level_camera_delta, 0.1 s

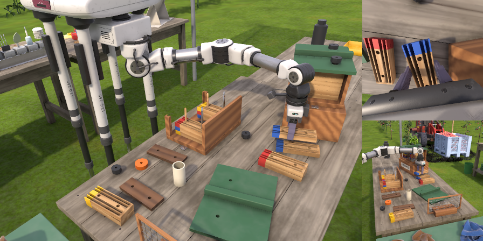R 372 598 846, 1 100 -1, 31 1 95, 55. Base. Camera 672, -3 53 85, 100 5 0

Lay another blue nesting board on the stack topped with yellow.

R461466531500506500489 B500500500
